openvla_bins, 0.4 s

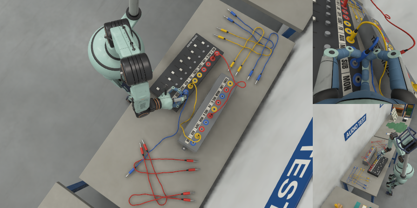R 148 -44 1233, 90 -27 35, 38 88 -29, 8, tips 0 -17 131, 6 7 129, -7 6 131. Base. Camera 2143, 0 -21 -98

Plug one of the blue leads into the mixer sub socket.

126 131 134 105 68 140 0 128 128 128 126 126 125 130 126 125 128 128 128
